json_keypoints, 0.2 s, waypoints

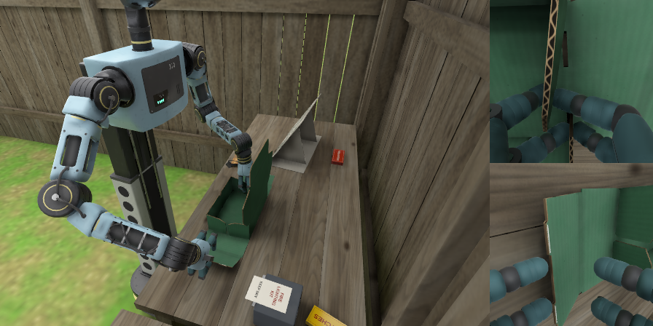R 375 -251 58, -3 63 -78, -3 78 63, 32, tips 19 -24 109, 19 24 109, -19 24 109, -19 -23 109. L 362 148 38, 17 0 -98, -3 100 0, 0, tips 18 -9 120, 19 -22 130, -19 -7 125, -19 7 125. Base. Camera 715 -742 808, -32 76 -56, 92 39 -1
{"right": {"points": [378.1, -325.8, 151.9, 375.4, -271.0, 42.1, 373.7, -230.4, 74.8], "thumb": [18.6, -24.3, 109.3], "index": [18.6, 24.0, 109.1], "middle": [-18.6, 23.5, 108.6], "ring": [-18.6, -23.5, 108.6]}, "left": {"points": [340.8, 147.4, 156.1, 361.3, 157.5, 37.9, 361.8, 137.5, 37.9], "thumb": [18.1, -9.3, 120.1], "index": [18.6, -22.4, 130.1], "middle": [-18.6, -6.6, 124.6], "ring": [-18.6, 7.2, 125.2]}, "base": [0.0, 0.0, 0.000]}

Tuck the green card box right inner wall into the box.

{"right": {"points": [390.4, -331.2, 124.2, 387.0, -275.0, 15.1, 384.8, -234.8, 48.4], "thumb": [18.6, -24.5, 108.6], "index": [18.6, 24.3, 109.2], "middle": [-18.6, 23.8, 108.7], "ring": [-18.6, -23.8, 108.7]}, "left": {"points": [340.3, 146.6, 152.9, 361.1, 157.7, 34.8, 361.7, 137.7, 34.7], "thumb": [18.5, -22.1, 108.8], "index": [18.6, -1.4, 122.9], "middle": [-18.6, 4.9, 118.4], "ring": [-18.6, -4.7, 118.8]}}
